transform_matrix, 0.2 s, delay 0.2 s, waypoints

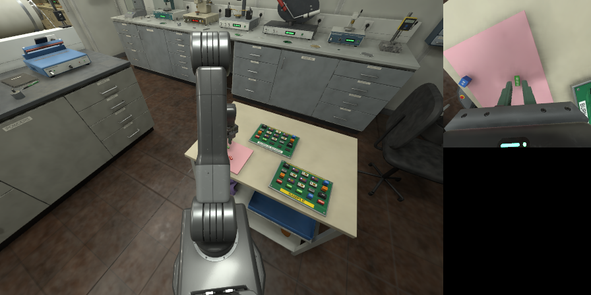R 544 -102 52, 0 -1 -100, 55 -83 1, 21. Base. Camera -90 -8 737, 66 -6 -75, -9 -100 0
matrix: 0.835 0.551 0.002 0.544 0.551 -0.835 -0.007 -0.102 -0.002 0.006 -1.000 0.052; gripper: 0.021
base: 0.000 0.000 0.000

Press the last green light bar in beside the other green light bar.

matrix: 0.828 0.560 0.000 0.544 0.560 -0.828 0.000 -0.102 0.000 0.000 -1.000 0.030
